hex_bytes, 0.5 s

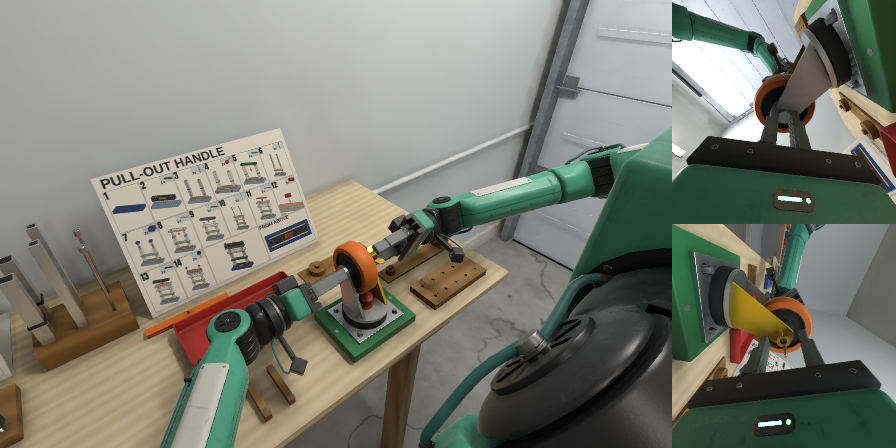R 69 472 559, -79 0 -61, 23 -92 -30, 44. L -7 474 499, 78 -2 63, -42 72 55, 16. Base. Camera 598, -1 58 82, 100 2 0

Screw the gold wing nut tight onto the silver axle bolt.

93D9787A97E280874199F8047FD8028047F2A18FFF800800800
